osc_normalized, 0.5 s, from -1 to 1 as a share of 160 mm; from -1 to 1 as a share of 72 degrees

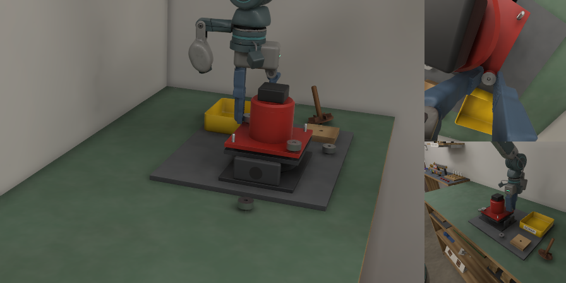R 662 71 86, 0 1 -100, 89 45 1, 25. Camera 40 1086 488, 53 -77 -36, -82 -58 4

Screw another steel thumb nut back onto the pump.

[0.009, 0.025, 0.003, 0.000, 0.004, 0.151, 0.12]
